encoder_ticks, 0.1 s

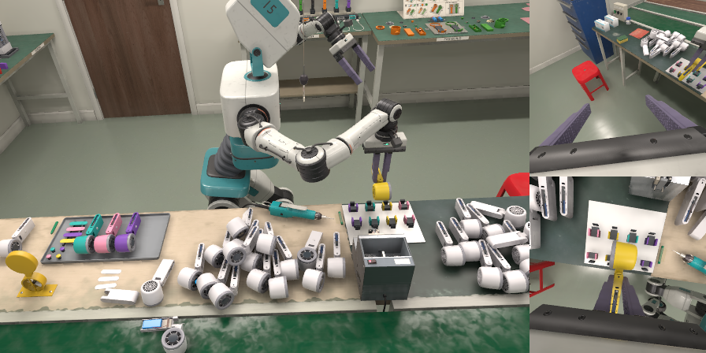R joints 100 59 -86 96 -84 102 -52, 468 -334 867, 0 0 -100, -100 1 0, 19. L joints 107 50 -70 117 89 -78 38, 494 112 1042, 59 -38 -71, -54 -84 0, 128. Torso joints 204. Base. Camera 124 -1436 1752, -3 79 -61, 100 -1 -6
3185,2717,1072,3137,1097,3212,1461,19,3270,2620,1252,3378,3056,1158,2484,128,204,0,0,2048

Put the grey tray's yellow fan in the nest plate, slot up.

3184,2723,1073,3128,1094,3214,1446,12,3270,2620,1252,3379,3056,1158,2484,128,204,0,0,2048
